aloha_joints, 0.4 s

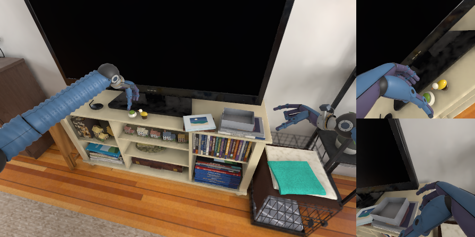R joints 51 53 -47 97 84 -30 48, 830 -233 130, 8 86 -50, 100 -9 0, 85, tips 15 -27 139, 15 111 142, 7 35 80, -9 31 71. L joints 60 55 -46 91 52 -67 29, 849 469 105, -1 -1 -100, -100 -2 1, 74, tips 15 5 142, 23 -84 142, 6 -84 142, -11 -85 138. Torso joints 224. Camera 153 22 652, 73 21 -65, 24 -97 -4
[1.047, 0.963, -0.801, 1.594, 0.912, -1.174, 0.503, 0.63, 0.015, 0.005, 0.142, 0.023, -0.084, 0.142, 0.006, -0.084, 0.142, -0.011, -0.085, 0.138, 0.897, 0.917, -0.813, 1.693, 1.468, -0.530, 0.836, 0.73, 0.015, -0.027, 0.139, 0.015, 0.111, 0.142, 0.007, 0.035, 0.080, -0.009, 0.031, 0.071, 0.224]

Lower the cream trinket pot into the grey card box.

[1.014, 0.976, -0.814, 1.551, 0.925, -1.104, 0.452, 0.60, 0.015, 0.001, 0.143, 0.023, -0.081, 0.142, 0.006, -0.083, 0.142, -0.011, -0.085, 0.138, 0.896, 0.916, -0.814, 1.692, 1.468, -0.529, 0.836, 0.73, 0.016, -0.027, 0.139, 0.015, 0.111, 0.142, 0.007, 0.035, 0.080, -0.009, 0.031, 0.071, 0.224]
